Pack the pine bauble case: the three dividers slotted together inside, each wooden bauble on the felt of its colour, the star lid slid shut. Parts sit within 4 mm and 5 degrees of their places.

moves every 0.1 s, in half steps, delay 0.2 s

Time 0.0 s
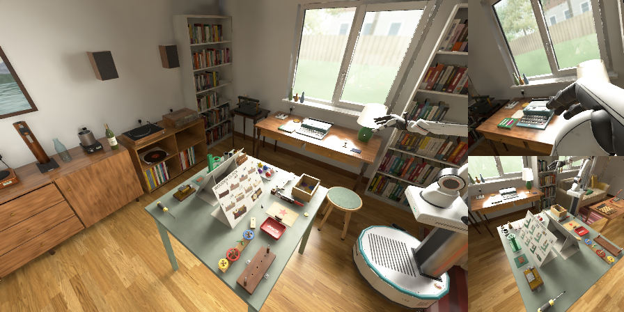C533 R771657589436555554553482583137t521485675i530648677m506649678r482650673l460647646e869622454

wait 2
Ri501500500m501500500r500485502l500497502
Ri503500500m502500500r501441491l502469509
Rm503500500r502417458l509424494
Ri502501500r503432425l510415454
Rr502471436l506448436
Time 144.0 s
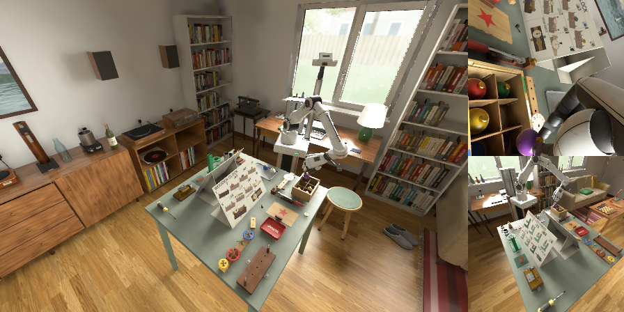C533 R640732537497592540400498497000t521551677i523581678m509562597r486558586l469557578e649619603

R499538503
R498532504
R498524504
R499518503
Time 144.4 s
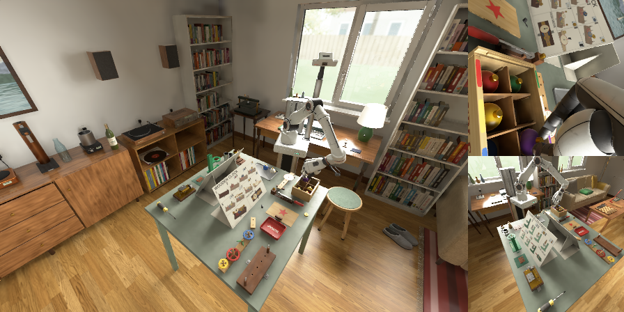C533 R640741537497592540400498497000t521551677i523581678m509562597r486558586l469557578e650623599

R499512503
R499508503
R499504503
hold
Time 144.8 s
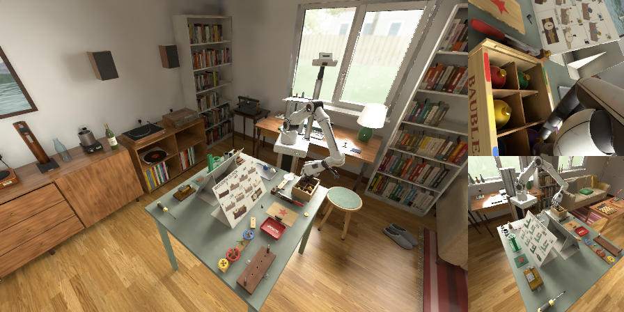C533 R640746537497592539400498497000t521551677i523581678m509562597r486558586l469557578e651624598

hold
Rt500503499i500498499
Rt500501500i500499500
Rt500499500i500501500
Rt500498500i500502500
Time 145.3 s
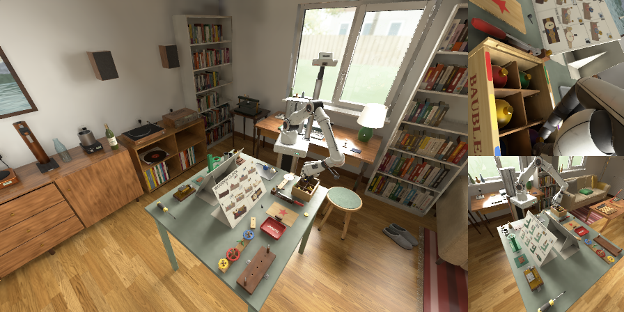C533 R640746537497592539400498497000t521551677i522581679m509562597r486558586l469557578e651624598

Rt500497500i500502500
Ri499503500
Rt500499500m500500501
Rm500500502r500500502l500499502
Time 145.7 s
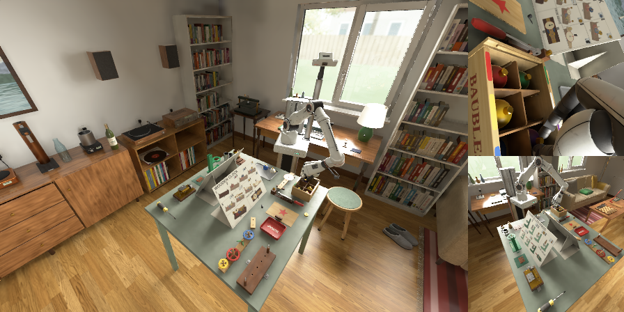C533 R640746537497592539400498497003t521548677i522583679m509562597r486558586l469557578e651624598

R500494500i500501500m500500503r500500503l500499503
R501484494m500500503r499501504l501498504
R501472490m500500503r500500503l500500502
R501464487m500500503r500500503l501500503
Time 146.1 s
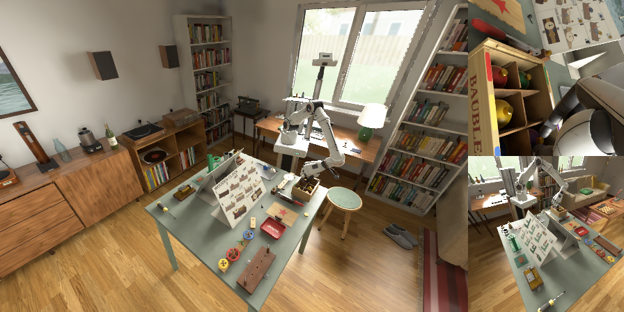C533 R641745537497592539400498497004t521548677i522585678m509562600r486558589l469556582e651624598

R495460496497500499500m499500503
R482460516494502499500m499500503r500499502
R467464538487504499500m500500502r500499502
R457468547480504499500
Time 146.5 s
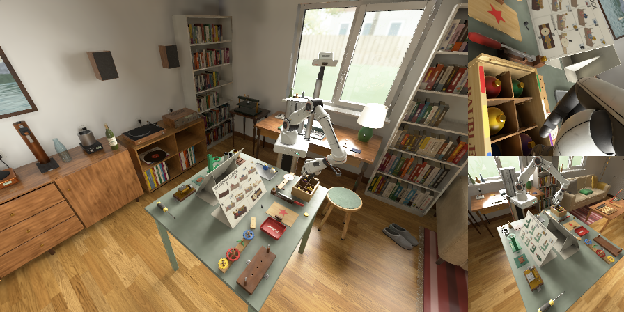C533 R639737536498593537400499498004t521548677i522585678m509562604r486558593l470556584e649620602

R446472556474506500500
R440476565471508502500
R431480571473510503500
R422484571483512504500
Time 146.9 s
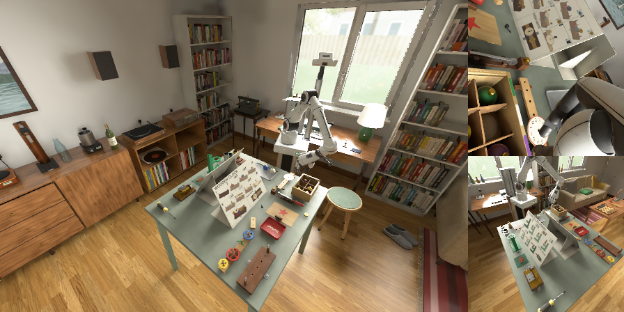C533 R628731547500598519400499502004t521548677i522585678m509562605r486557594l470556585e642607620

R417488568495512503500
R419492562503512505500
R416498559512512504500
R419502552524512501500
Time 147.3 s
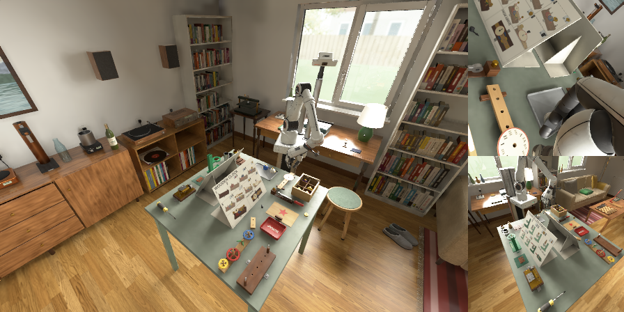C533 R611729561500599512401499511004t521548677i522585678m509562605r486557594l470556585e635601634

R424504544531510499500
R433508533529508498500
R442512528525506498500
R449514524518504498500
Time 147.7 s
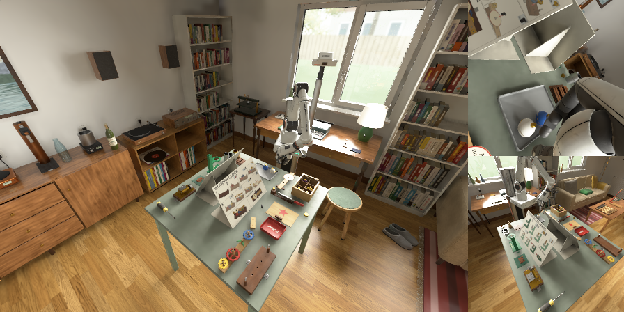C533 R595730571503596529402498518004t521548677i522585678m509562605r486557594l470556585e630602630

R461514520512502500500
R474514512
R485512507
R495504503501500502500
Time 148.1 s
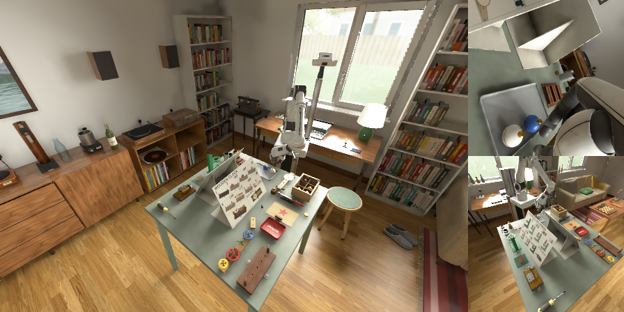C533 R586733576506592538402498520004t521548677i522585678m509562605r486557594l470556585e627604625

hold
hold
hold
R493516500
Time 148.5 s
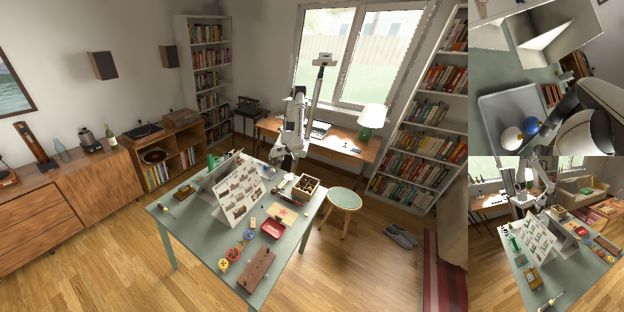C533 R586734576505592539402497520004t521548677i522585678m509562605r486557594l470556585e627604625

R486532500
R486538500500502500500
R491536501
R496530500499500503500
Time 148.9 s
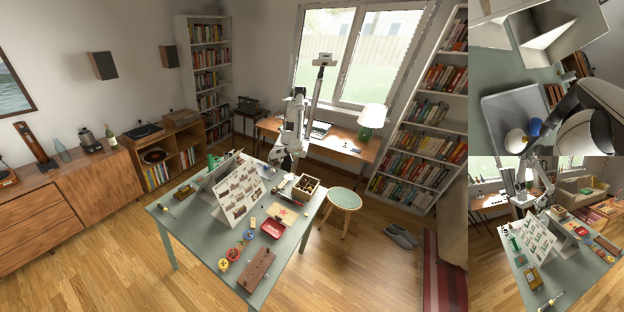C533 R584739576505592539402497521004t521548677i522585678m509562605r486557594l470556585e625606620

R499524503
R499518503
R499514503
R498508501
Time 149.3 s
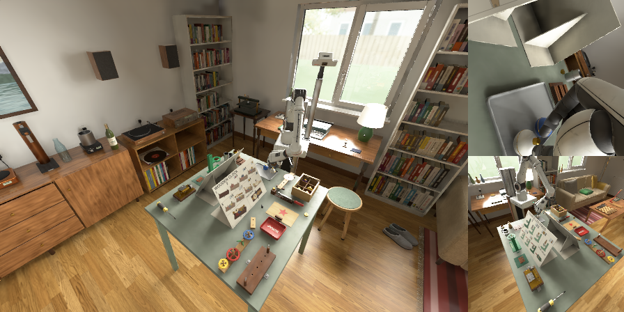C533 R583745576504592539402496521004t521548677i522585678m509562605r486557594l470556585e625608616

hold
hold
Rt500503500i500496500
Rt500506500i500494500
Ri501494500
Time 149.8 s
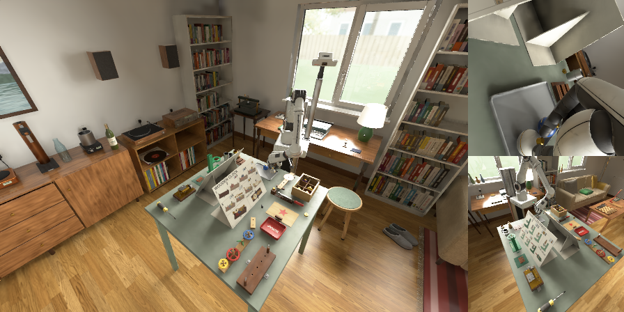C533 R583747576504592539402496521004t521548677i522585678m509562605r486557594l470556585e625609615

Rt500501499i500497499
Rt501504498i501495498m500500498r500500498l500500498
Rm500500496r500500496l500500496
Rt501506499i501495499m500500495r500500496
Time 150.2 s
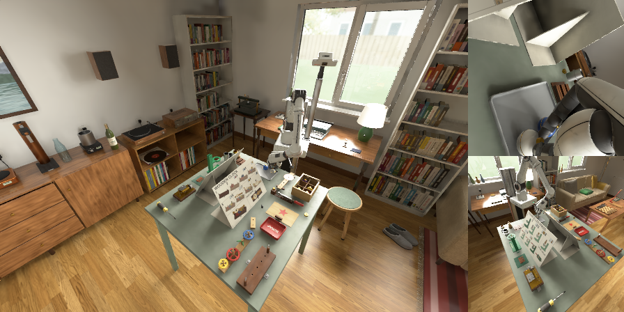C533 R583747575504592539402496521000t521550677i523581679m509562605r486557594l470556585e625609615

Rt500505499m500500495r500500496l500501497
hold
Rm500500497r499501497l500501498
hold
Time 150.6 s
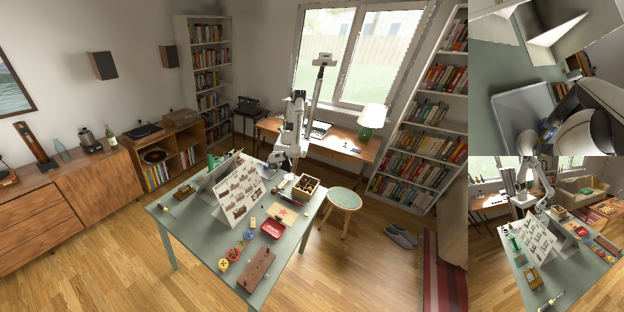C533 R583747576504592539402496521000t521551677i523581679m509562599r486557589l469556580e625609615

R499496503
R499488503
R501480502
R502470499
